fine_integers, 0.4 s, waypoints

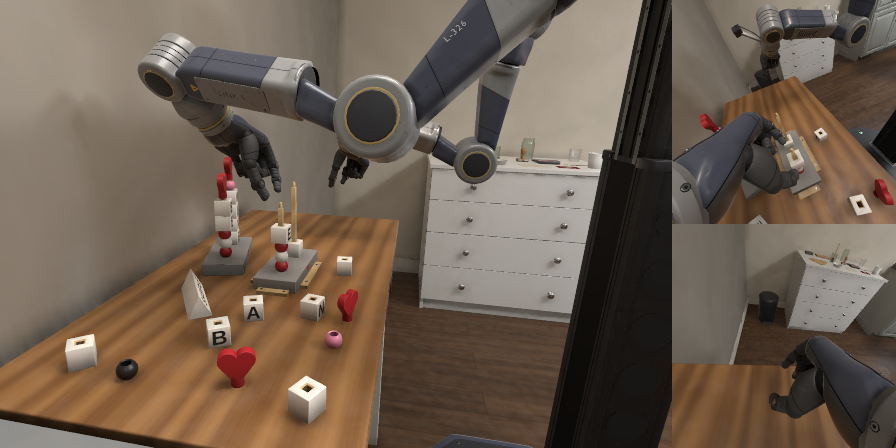R 465 -375 122, 38 -15 -91, -36 -93 0, 27, tips 15 17 124, 15 76 126, 6 43 74, -10 40 66, -21 39 60. L 502 64 182, -38 -1 -92, 3 100 -2, 27, tips 15 -17 124, 15 -76 125, 7 -43 74, -10 -41 65, -21 -39 60. Base. Camera 262 718 321, 18 -94 -28, -98 -19 2
46514,-37478,12192,29472,-5568,6296,2743,1498,1736,12396,1488,7626,12555,647,4333,7407,-975,4004,6599,-2113,3878,5980,50193,6369,18224,-398,-27480,183,2734,1491,-1742,12416,1494,-7603,12537,651,-4349,7411,-955,-4058,6550,-2104,-3948,5983,0,0,0

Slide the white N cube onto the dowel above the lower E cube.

46486,-37431,12225,29471,-5568,6291,2748,1504,1734,12397,1489,7624,12553,647,4337,7420,-980,3997,6602,-2088,3876,5978,41034,14686,7856,-2268,-27403,-429,2751,1503,-1769,12416,1494,-7628,12533,577,-4333,7334,-957,-4061,6552,-2079,-3952,5988,6,-7,-1
